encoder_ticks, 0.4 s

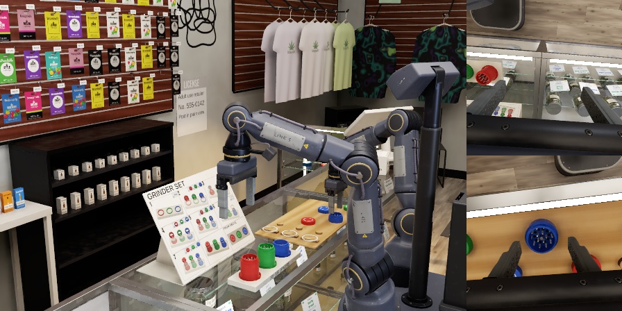R joints -21 12 -43 103 -12 61 -14, 390 -364 63, 0 0 -100, 2 100 0, 68. L joints -23 0 -46 60 -20 111 -32, 309 471 324, 0 0 -100, 0 100 0, 110. Torso joints 536. Base. Camera -368 1510 748, 54 -81 -23, -83 -55 0
1811,2181,1562,3223,1912,2746,1884,68,1785,2048,1521,2726,1823,3312,1686,110,536,0,0,2048

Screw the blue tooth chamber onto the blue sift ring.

1821,2183,1563,3217,1914,2747,1856,68,1785,2048,1522,2726,1823,3312,1686,110,536,0,0,2048
